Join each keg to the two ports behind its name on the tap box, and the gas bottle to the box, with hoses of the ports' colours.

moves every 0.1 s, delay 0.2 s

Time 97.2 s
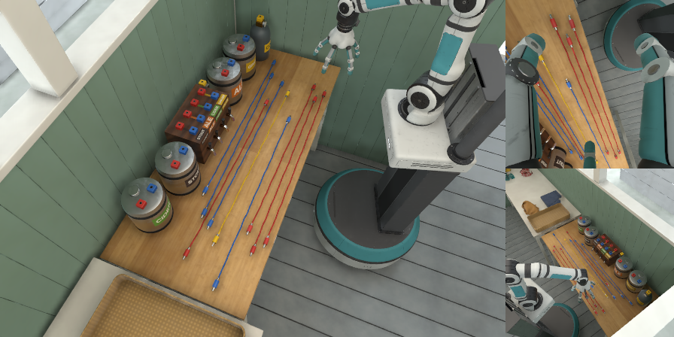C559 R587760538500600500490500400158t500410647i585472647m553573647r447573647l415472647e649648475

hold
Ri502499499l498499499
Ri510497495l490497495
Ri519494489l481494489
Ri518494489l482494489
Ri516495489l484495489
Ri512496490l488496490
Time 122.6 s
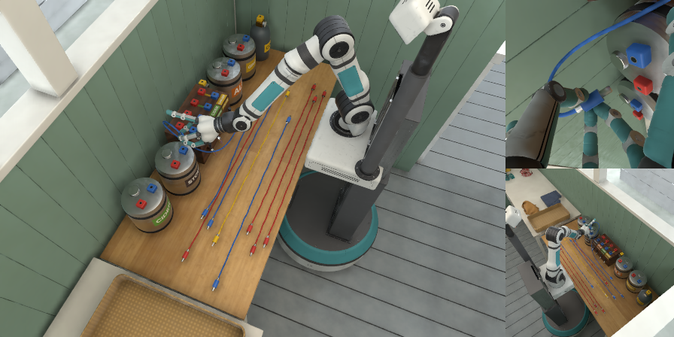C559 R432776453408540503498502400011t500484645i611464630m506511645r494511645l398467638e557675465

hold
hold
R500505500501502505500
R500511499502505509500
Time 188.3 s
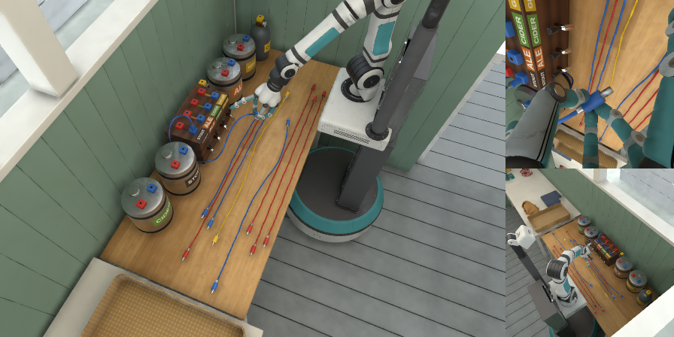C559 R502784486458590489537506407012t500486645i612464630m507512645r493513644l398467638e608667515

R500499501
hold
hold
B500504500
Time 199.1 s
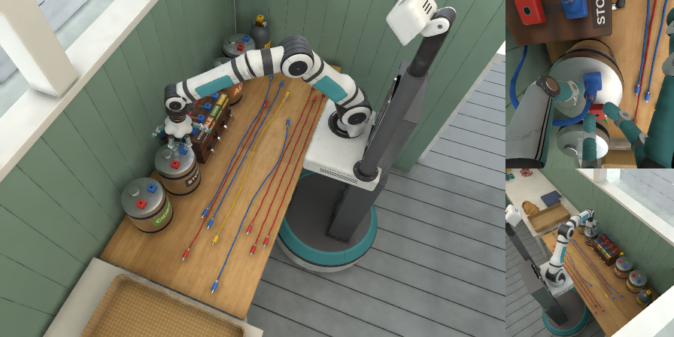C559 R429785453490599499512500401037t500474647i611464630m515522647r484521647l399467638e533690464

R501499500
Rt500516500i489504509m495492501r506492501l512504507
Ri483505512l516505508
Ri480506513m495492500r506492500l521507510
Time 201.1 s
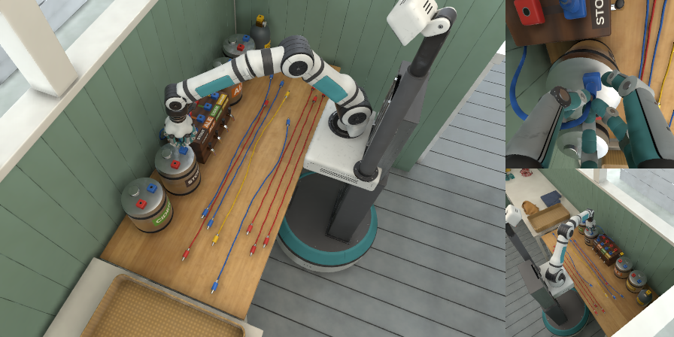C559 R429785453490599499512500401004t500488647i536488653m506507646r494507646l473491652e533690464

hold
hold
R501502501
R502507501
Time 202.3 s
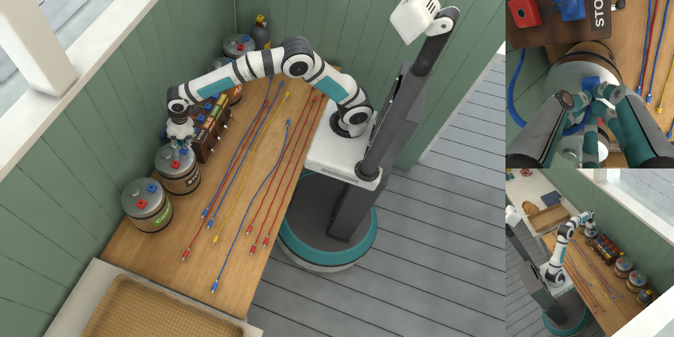C559 R430788453489599499512500401008t500491647i514495649m505510646r492513649l487497648e532691464

R500503500
R501500500
R501499500t500498501m500497499r502496498l502500498
Rt500496502m499494497r502496498
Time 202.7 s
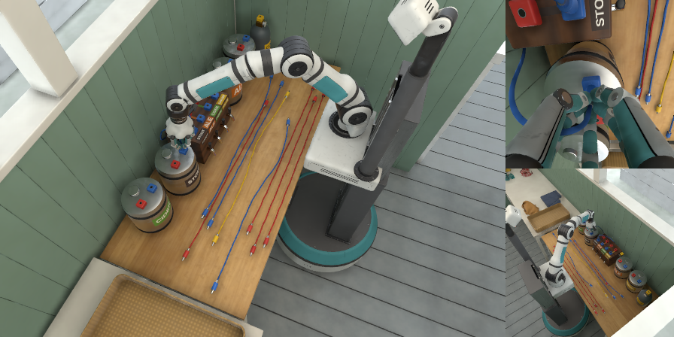C559 R430787453490599499512500401007t500492646i513496648m507511648r493511648l490497647e532691464

Rt500495502m498491494r503493496
Rt500496502m497490494r504492495
Rt500490501i507498500m504503499r496503499l492498500
Rt500487498i510498500m505508501r495508501l490498500
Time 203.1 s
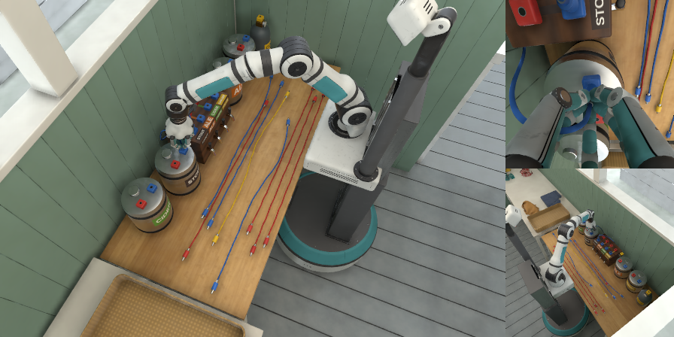C559 R429787453490599499512500401007t500488648i512495648m507508647r493509647l490495647e532691464

Rt500487498i510499500m504509501r496509501l490498500
Rt500486497i510498500m504509500r495509500l491498500
Rt500486500i509497499m505509500r495508500l491497499
Rt500490500i510497499m506508499r494508499l489497500
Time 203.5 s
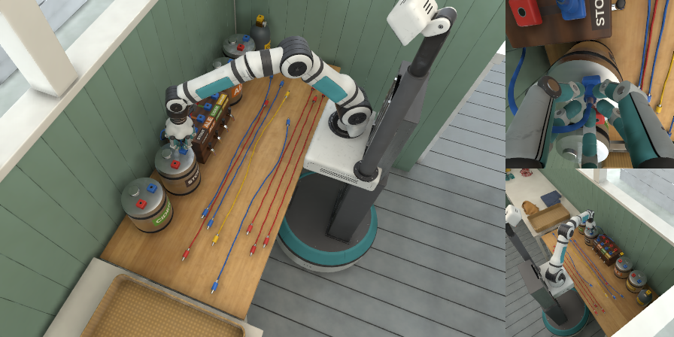C559 R430787453490599499512500401028t500472646i522493648m511515647r489516647l480493646e532691464

Rt500495501i511496500m507510500r493509500l488496501
Rm507509500r493509500
Rm505507501
hold
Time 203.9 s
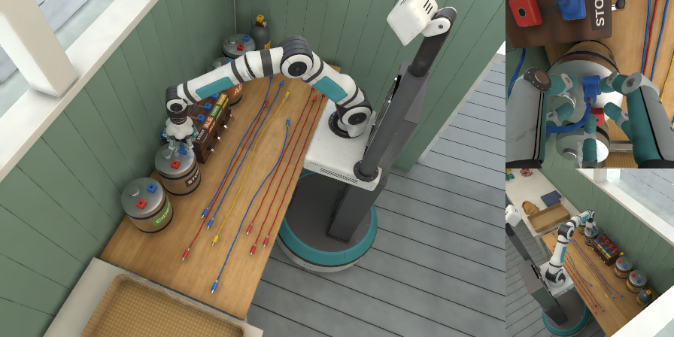C559 R430787453490599499512500401048t500463646i532490647m517524646r483524646l469490646e532691464

hold
Rt500501500r499501500l499500500
Ri500500499
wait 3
R501500500
hold
hold
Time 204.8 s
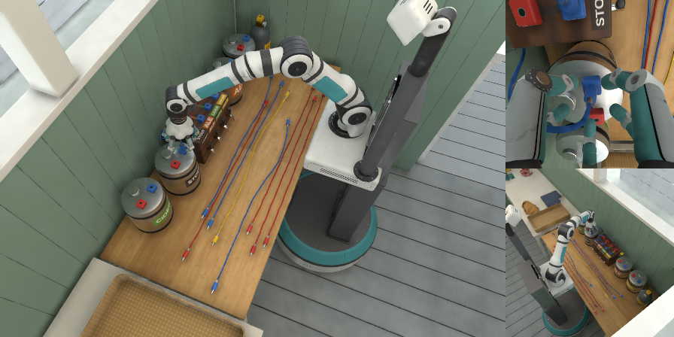C559 R430787453490599499512500401057t500464647i535488646m521529647r478530647l465489647e532691464

hold
R502482501
R502464501
R501451501
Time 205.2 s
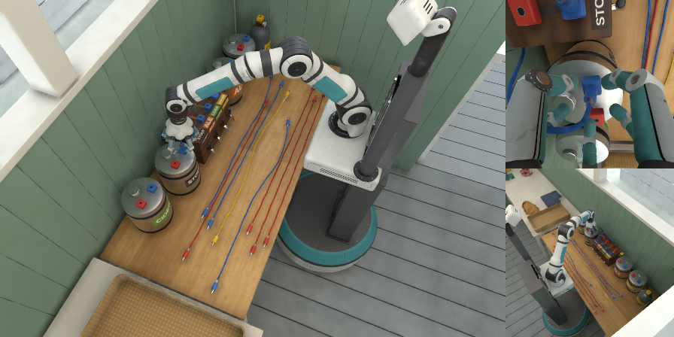C559 R430787453490600499512500401057t500464647i535488646m521529647r478530647l465489647e532691464

R501452500
R501468500
hold
hold
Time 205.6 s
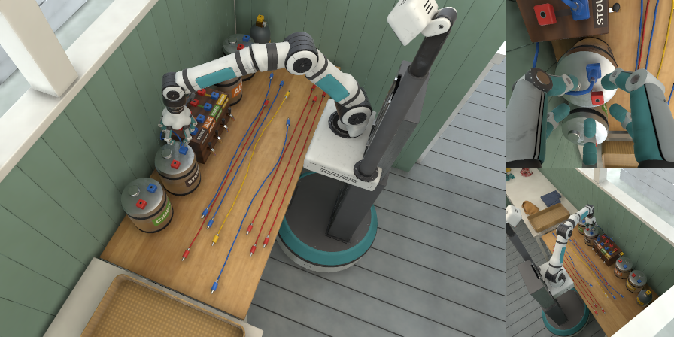C559 R430771453490599499512500401057t500464647i535488646m521529647r478530647l465489647e536688465

hold
R502491500
R502485495500498500500
R501485480500494500500
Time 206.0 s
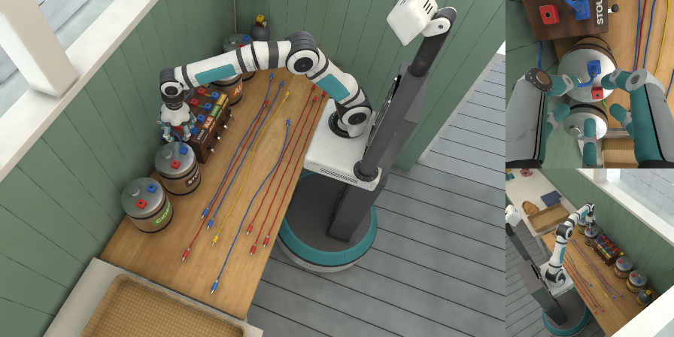C559 R429768453490599499512500401057t500464647i535488646m521529647r478530647l465489647e536687465

R501492463500489500500
R501500446501484500500
R502508437501482500500
R502517434500480501500
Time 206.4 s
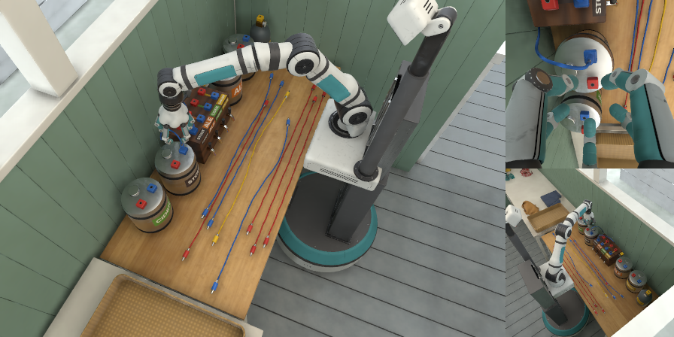C559 R429763442490599498523500403057t500464647i535488646m521529647r478530647l465489647e535689459

R502524435500479502500
R504530438500480502500
R505535440500480502500
R505538442500480503500
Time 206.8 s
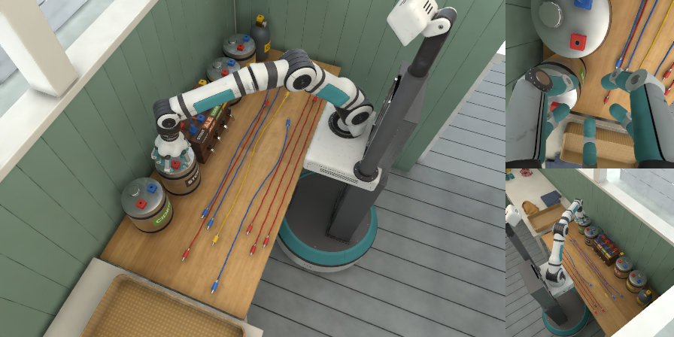C559 R429770417490599497547502412057t500464647i535488646m521529647r478530647l465489647e532694451

R505540443500481503500
R505542445500481503500
R505544446500482502500
R505545447500482501500
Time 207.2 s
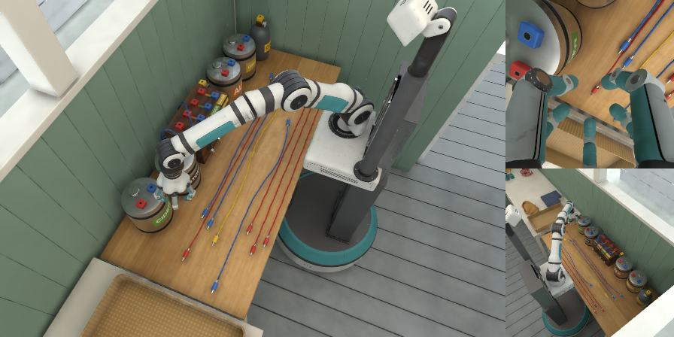C559 R430786392488599495571505429057t500464647i535488646m521529647r478530647l465489647e528704439

R505546449500483500500
R504546458501486500500
R503544469501490500500
R502538484500495500500
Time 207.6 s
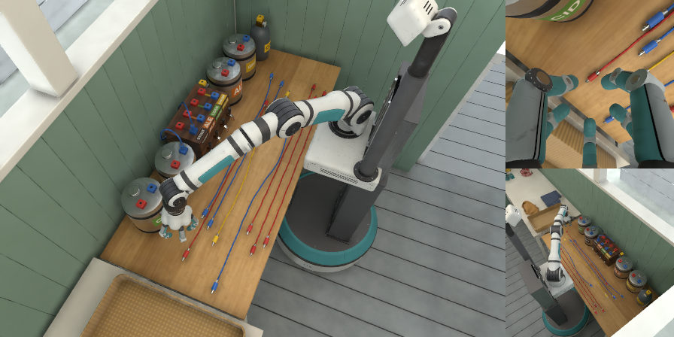C559 R432808366490599493588506453057t500464647i535488646m521529647r478530647l465489647e522728424

R502529495
R501515501
hold
hold
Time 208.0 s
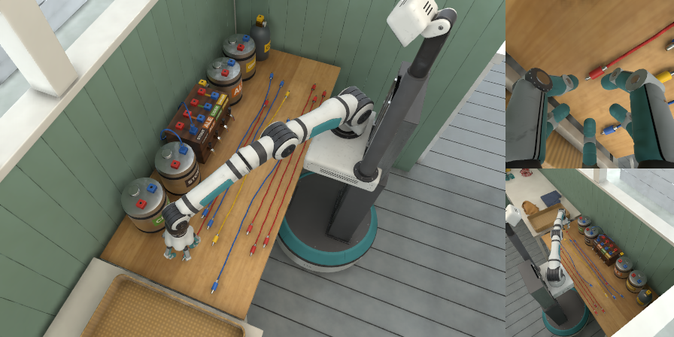C559 R432824360490599493591506459057t500464647i535488646m521529647r478530647l465489647e521740421

R502498501
hold
R502501501t500502500i532490504m499498500r501499500l468490504
R503513504t500505500i578475483m497496500r503496500l422475482
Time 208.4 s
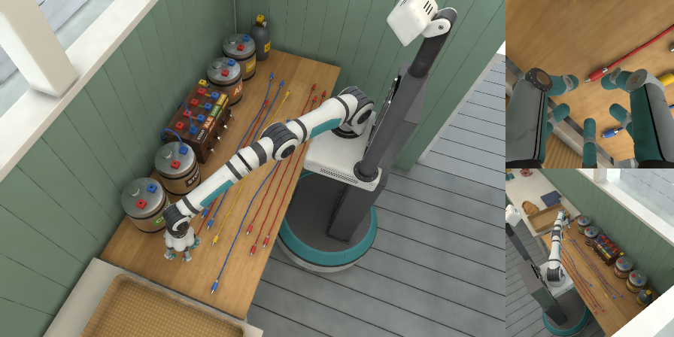C559 R432824360490599493591506459057t500464647i535488646m521529647r478530647l465489647e521739421

R504527506t500509500m495493500r505493500
R504535506t500511500m493491500r507491500
R504536505t500504499i516495488m498497499r502497499
R503533503t500516492i502499498m491487493r509488493l499499499
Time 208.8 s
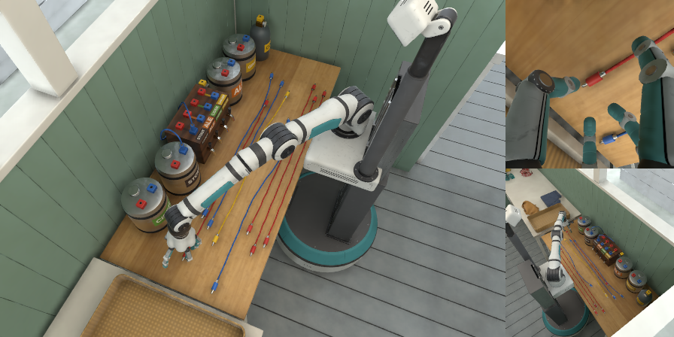C559 R433832361490599493591506459045t500470647i604466637m518525647r481525647l397467637e520742421

R502525501t500502500i502499498m499498500r501498500l498499498
R502514501t500501501m499498501r501498501
Rt500496504r499501503
Rt500509495i499500501m495494497r505493496l501501501
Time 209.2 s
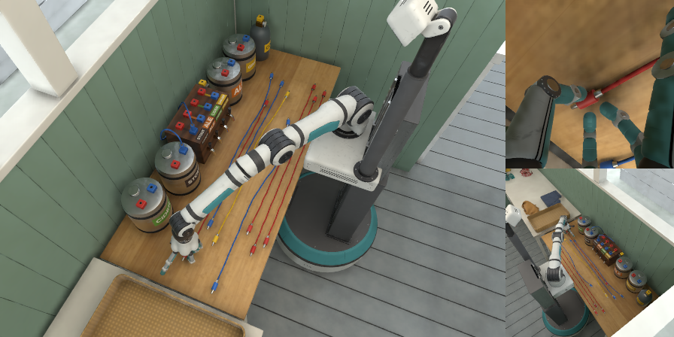C559 R433845362490599493591506459026t500480644i612464630m512517644r487518644l389464630e519749421

Rt500523487i496502504m489485490r512483489l504502504
R501500501t500523486i493503506m488484489r513483488l506502505
Rt500524482i493503506m486480483r513482485l506502505
Rt500526480i493502505m485478482r513480484l506502505
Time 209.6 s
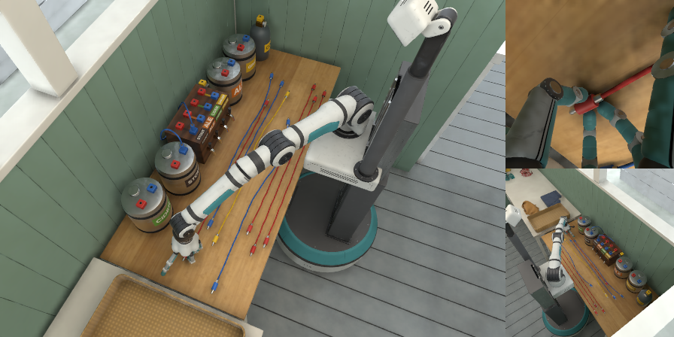C559 R433846362490599493591506459017t500485642i612463630m510514643r490514643l389464630e519749421

Ri494502505m486477482l506502505
Ri494502504m488477483l506502504
Ri494502504r511480485l506502504
Rm488477482l507502504
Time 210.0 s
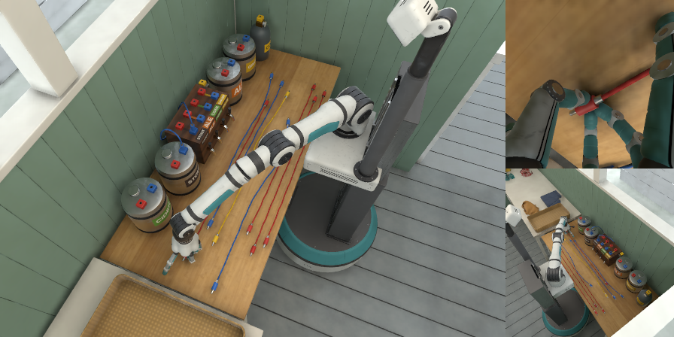C559 R433846362490599493591506459013t500486642i603467637m507513643r492513642l396466636e519749421

R502499500500500500500i496501503l492497493
Ri498501502l487496489
Ri498500501
hold
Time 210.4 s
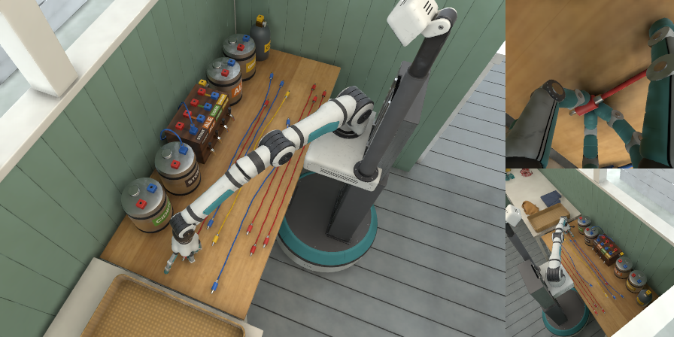C559 R433845362490599493591506459013t500486642i600468640m507513643r492513642l399467638e519750421

Ri499501500
Ri500501500
hold
hold
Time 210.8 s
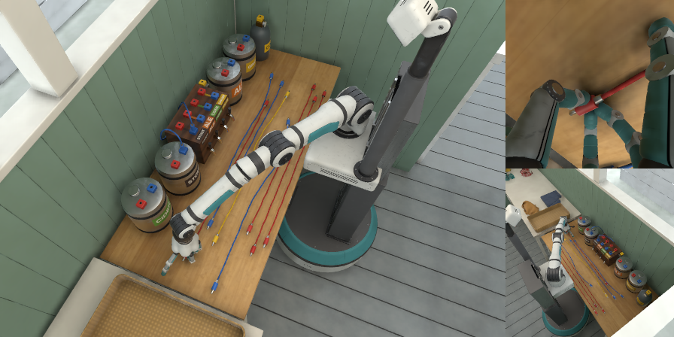C559 R433845362490599493591506459013t500486642i600467639m507513643r492513642l390464630e519750421

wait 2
R501489501
R501476501
R501457501
R502445502500502500500
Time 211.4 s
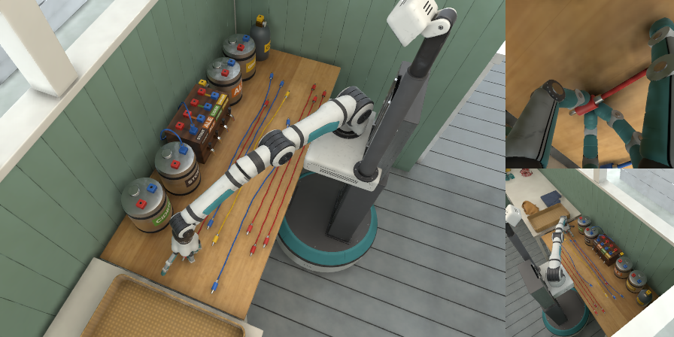C559 R433841362490599493591506459013t500486642i600468640m507513643r492513642l390464630e520746421

R504446509498510501500
R506455518496519502500
R507459524494525503500
R508458529492531503500
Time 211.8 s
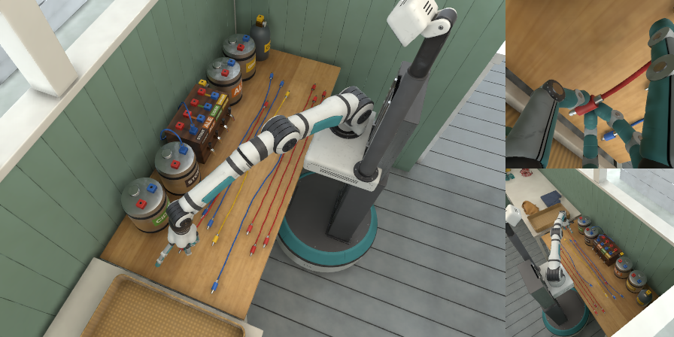C559 R434821365487599492584506446013t500486642i600468640m507513643r492513642l390464630e523726425

R509458533490536502500
R510458534489538502500
R509460534489538501500
R509461534488538501500
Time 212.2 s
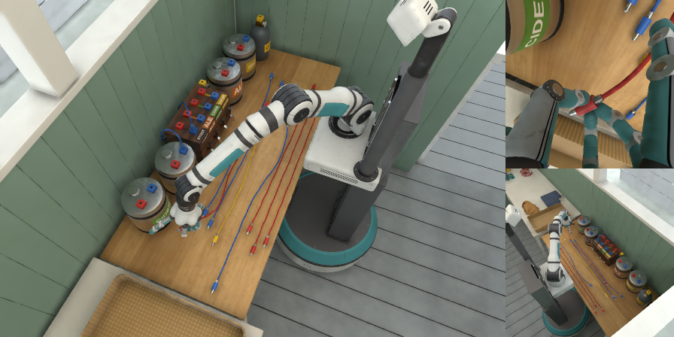C559 R437806376479597487553500416013t500486642i600468640m507513643r492513642l390464630e529707432

R508463534487538501500
R508465534486537500500
R508467535486537500500
R509470535485537500500
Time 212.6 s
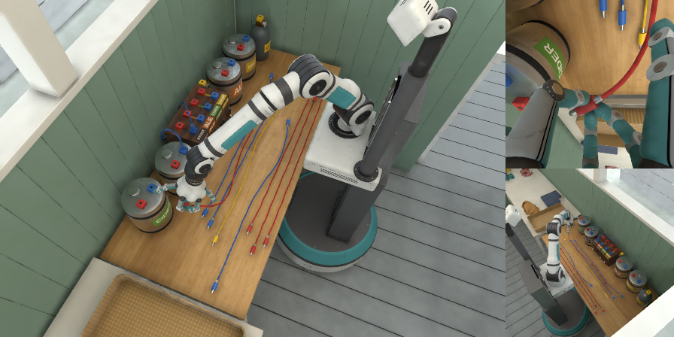C559 R440788392468593483494480402013t500486642i600468640m507513643r493513642l390464630e543686445

R509472535484537500500
R509474536484536500500
R509476537483536500500
R510478536482536500500
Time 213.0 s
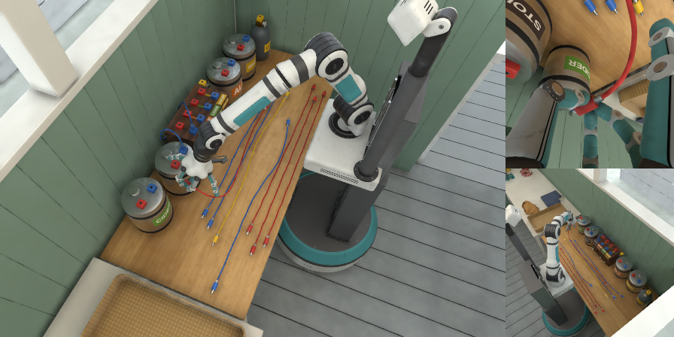C559 R443777405459589482451462421013t500486642i600468640m507513643r493513642l390464630e552679453

R510480537481536500500
R510481539481535501500
R510482543480534502500
R512482549480534503500
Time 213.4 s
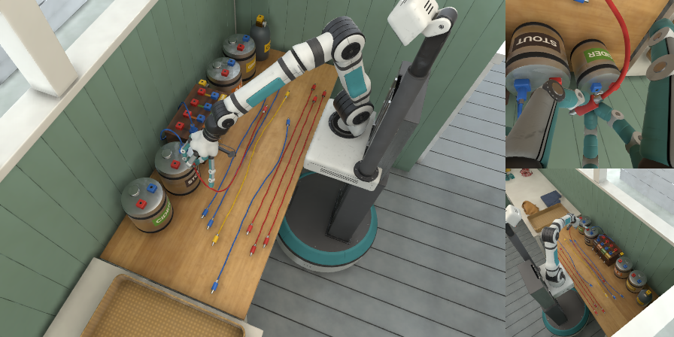C559 R446769421449584483422446469013t500486642i600468640m507513643r493513642l390464630e564672461

R514483557481533506500
R515484566485528509500
R516485572490523511500
R516488574495519512500
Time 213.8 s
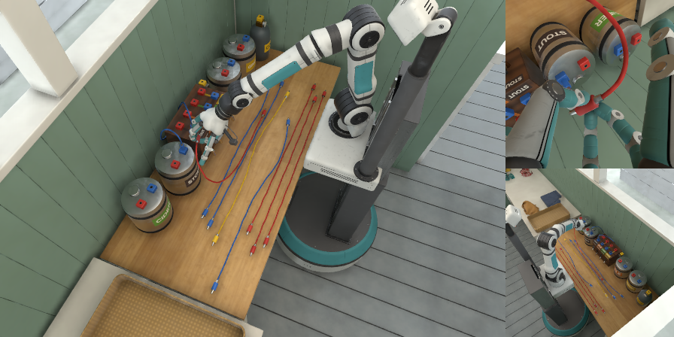C559 R451761447434574489427438529013t500486642i600468640m507513643r493513642l390464630e583667469

R514492567499515512500
R509496545501509508500
R504498523501505504500
R502499514501503502500
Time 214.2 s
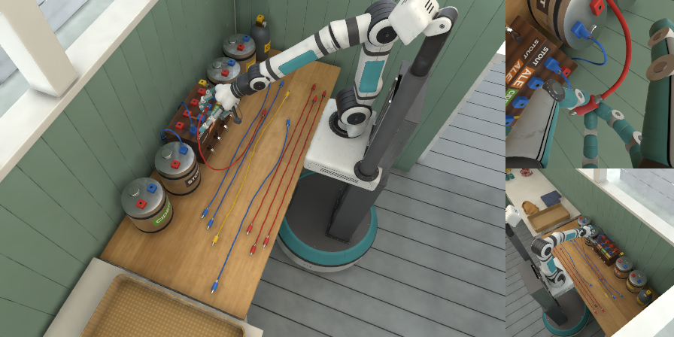C559 R457757472422562501445430546013t500486642i600468640m507513643r493513642l390464630e594667471

R502498513501502502500
R503498513500502502500
R503499513500502501500
R503499513500502501500
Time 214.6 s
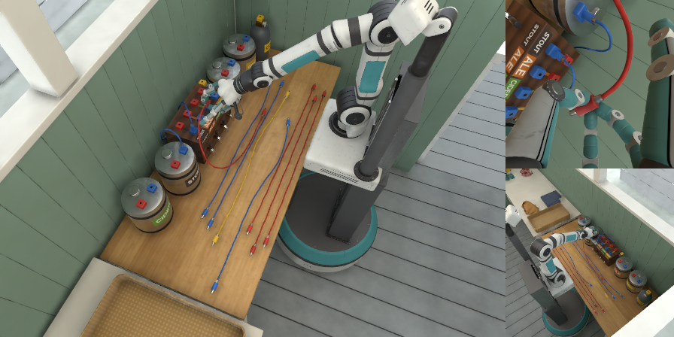C559 R457756477420560504449428547013t500486642i600468640m507513643r493513642l390464630e595667471

R503499511500502502500
R503499511500503502500
R503499512501503502500
R503499512501503502500
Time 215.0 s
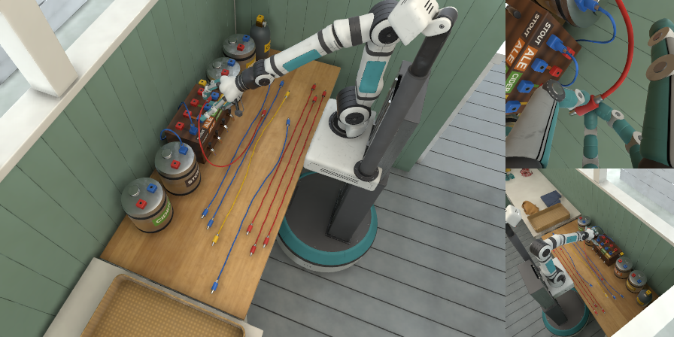C559 R458756481419559506451428549013t500486642i600468640m507513643r493513642l390464630e596667470

R503499511501504502500
R503499512500504502500
R504499518501504503500
R509500540501509507500
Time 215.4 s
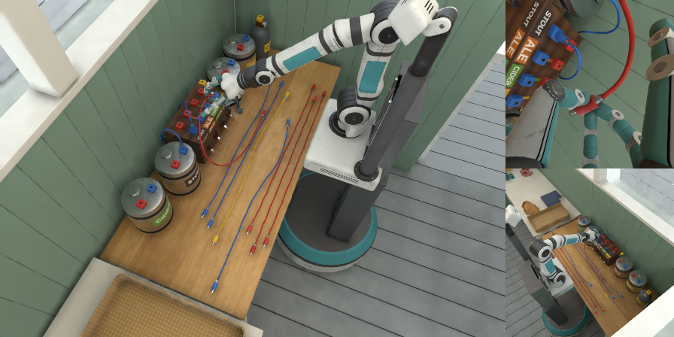C559 R459756487418556510456426551013t500486642i600468640m507513643r493513642l390464630e596667470

R513502561499513511500
R514503563493515513500
R513504556487514514500
R513504551480515516500
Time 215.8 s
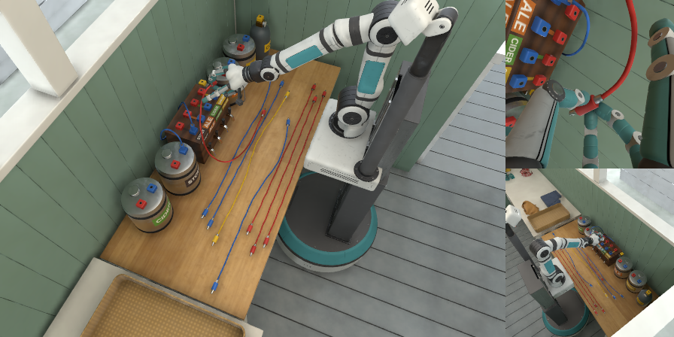C559 R463757505414547521471422556013t500486642i600468640m507513643r493513642l390464630e596667470

R514505550474516518500
R515506550471516519500
R517507550469515521500
R518507549469514522500
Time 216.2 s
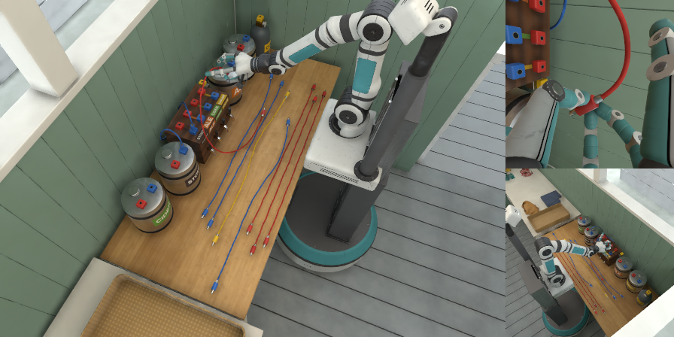C559 R468758526410533528503441581013t500486642i600468640m507513643r493513642l390464630e590667472

R518509548469513523500
R511518542474510520500
R500533533482507515500
R489541522490505509500
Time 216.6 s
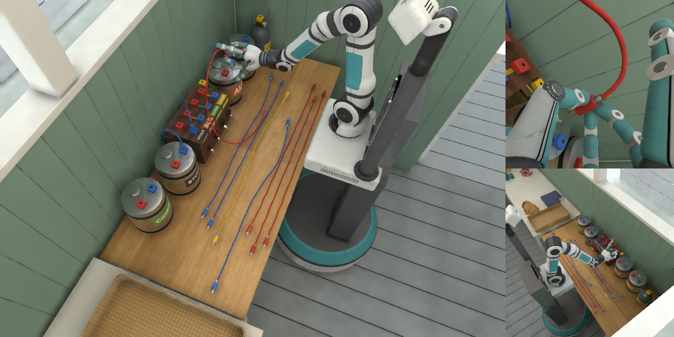C559 R475762547408518534532488594013t500486642i600468640m507513643r493513642l390464630e579668482

R484542513
R485535506
R489526504
R494515502
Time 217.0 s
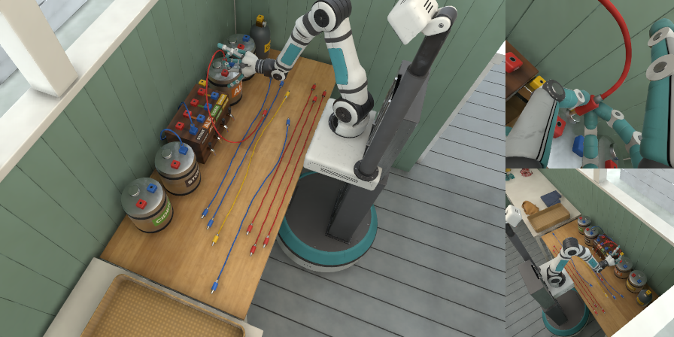C559 R469780556408512537538504593013t500486642i600468640m507513643r493513642l390464630e558680503

hold
R500500499
hold
hold
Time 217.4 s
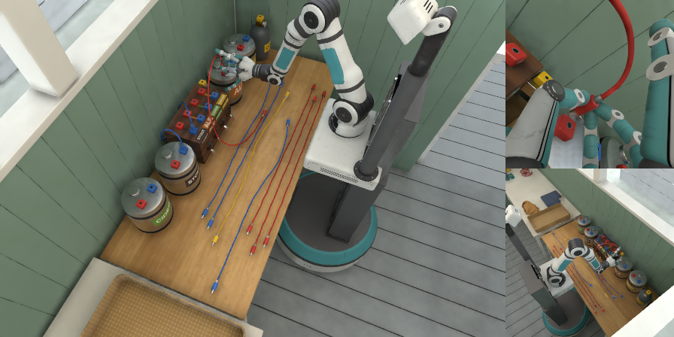C559 R468784556408512537538503593013t500486642i600468640m507513643r493513642l390464630e555683506

hold
hold
hold
R503501504499500501500
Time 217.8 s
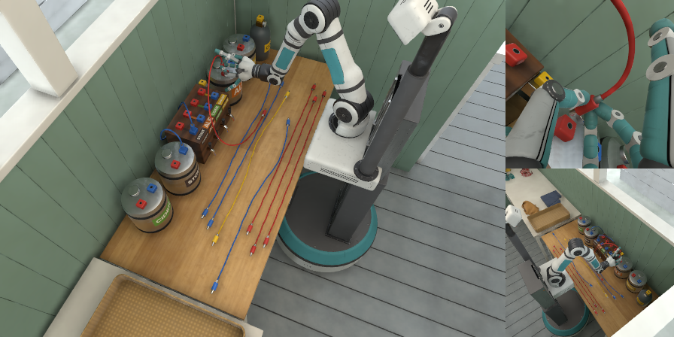C559 R467784556408512537538503593013t500486642i600468640m507513643r493513642l390464630e555683506

R504503508499501502500
R505504511499502502500
R505504511499502501500
R504505508499501501500
